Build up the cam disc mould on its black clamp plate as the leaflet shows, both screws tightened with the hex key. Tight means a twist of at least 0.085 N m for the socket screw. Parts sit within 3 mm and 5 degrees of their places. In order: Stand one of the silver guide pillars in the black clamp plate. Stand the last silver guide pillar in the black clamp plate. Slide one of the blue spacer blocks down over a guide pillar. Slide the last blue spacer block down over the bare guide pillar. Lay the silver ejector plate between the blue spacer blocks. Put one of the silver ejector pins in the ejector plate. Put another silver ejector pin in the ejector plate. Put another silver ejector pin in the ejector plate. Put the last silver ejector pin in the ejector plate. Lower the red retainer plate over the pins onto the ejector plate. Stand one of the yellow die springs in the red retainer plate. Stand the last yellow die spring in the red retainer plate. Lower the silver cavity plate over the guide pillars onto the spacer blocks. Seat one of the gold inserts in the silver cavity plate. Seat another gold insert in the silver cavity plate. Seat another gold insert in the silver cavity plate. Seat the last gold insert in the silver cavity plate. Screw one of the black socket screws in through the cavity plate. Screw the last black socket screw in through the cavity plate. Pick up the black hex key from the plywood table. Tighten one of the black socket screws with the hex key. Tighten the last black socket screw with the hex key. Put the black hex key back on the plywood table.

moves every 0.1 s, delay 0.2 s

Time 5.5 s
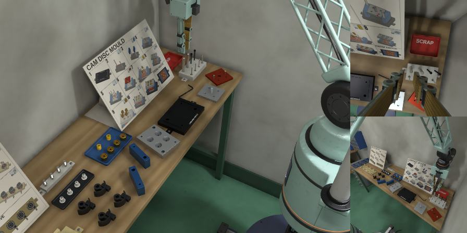C543 R512740620500600499551501586028e559568556

R500501500
R500505501
R500511502
R500519504
R501525506
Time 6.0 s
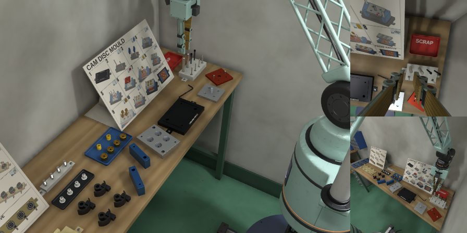C543 R512742621500600500551500586028e558569557

R501528505
R501527502
R500520500
R500514500
R500506500
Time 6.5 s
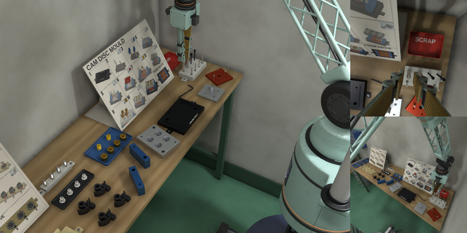C543 R512755622500600499551501586028e554578563

hold
hold
R500500500501500500472
hold
hold
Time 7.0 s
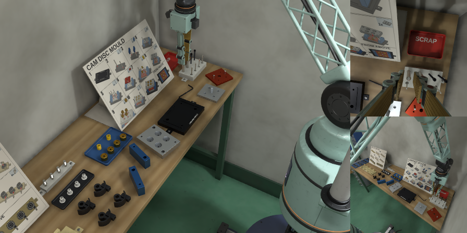C543 R512757623500600500551500586028e554578564

hold
hold
hold
hold
hold
